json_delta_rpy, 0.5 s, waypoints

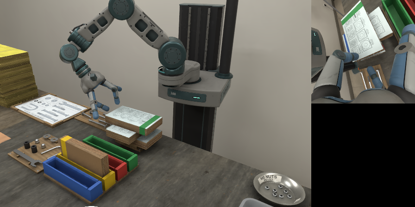R 391 -212 139, -16 59 -79, 9 -79 -61, 41, tips 0 -30 158, 124 0 138, 0 30 158, -124 0 138. Base. Camera 1273 377 620, -83 -36 -41, -40 91 1

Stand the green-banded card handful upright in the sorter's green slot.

{"arm": {"position": {"x": -49.1, "y": 8.0, "z": -5.2}, "rotation": {"roll": 15.2, "pitch": -4.7, "yaw": -28.9}, "thumb": {"thumb_x": 0.0, "thumb_y": -0.1, "thumb_z": 0.0}, "index": {"index_x": 0.4, "index_y": 0.0, "index_z": 0.1}, "middle": {"middle_x": 0.0, "middle_y": -0.6, "middle_z": -0.1}, "ring": {"ring_x": 0.3, "ring_y": 0.0, "ring_z": 0.3}}, "base": {"forward": 0.1, "left": 0.0, "turn_left": 0.0}}
